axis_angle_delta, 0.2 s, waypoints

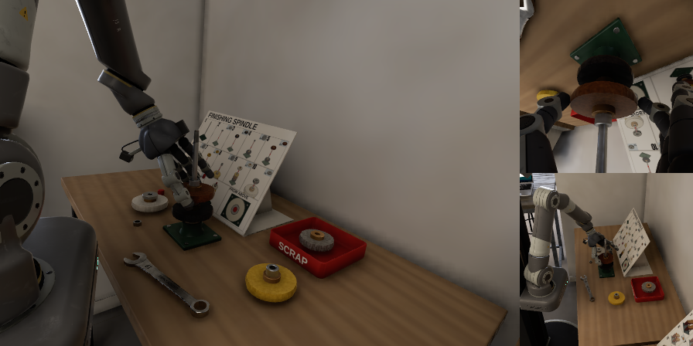R 352 345 119, 50 -22 -84, 39 92 0, 104, tips 0 -67 177, 30 103 173, 0 60 179, -30 97 175. Camera 199 -324 374, 42 86 -28, 91 -41 11

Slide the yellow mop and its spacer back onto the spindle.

position: 0.0 0.0 1.1; rotation: 0.49 0.79 0.37 0.2; gripper: 12.1; thumb: 0.0 -0.8 -0.1; index: 0.0 1.5 -1.1; middle: 0.0 1.0 0.0; ring: 0.0 1.7 -1.0
